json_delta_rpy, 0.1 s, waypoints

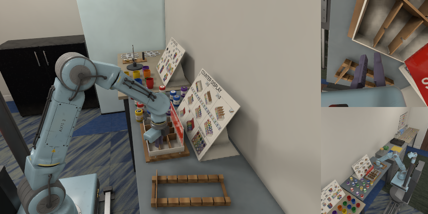R 479 200 87, 0 0 -100, 75 66 0, 15. Base. Camera 384 -496 694, 13 84 -52, 98 -17 -4

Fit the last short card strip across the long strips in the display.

{"arm": {"position": {"x": -13.4, "y": -53.4, "z": -0.1}, "rotation": {"roll": 0.1, "pitch": -0.1, "yaw": -17.1}}, "base": {"forward": -0.1, "left": 0.4, "turn_left": 0.0}}
